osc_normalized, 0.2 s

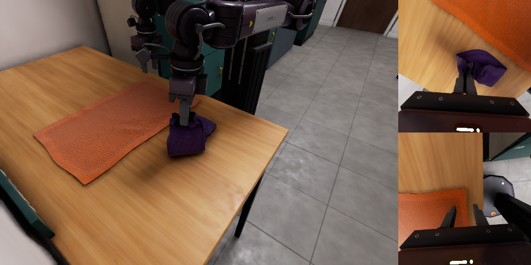R 280 -152 861, 7 1 -100, -98 -20 -7, 40. L 403 230 909, 9 3 -100, -76 -65 -8, 5. Base. Camera 636 546 1227, -49 -55 -68, -76 65 2

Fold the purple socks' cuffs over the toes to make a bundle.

[0.000, 0.000, 0.000, 0.000, 0.000, 0.000, 0.28, -0.193, -0.122, -0.076, 0.017, -0.012, -0.206, 1.00, 0.000, 0.000, 0.000]
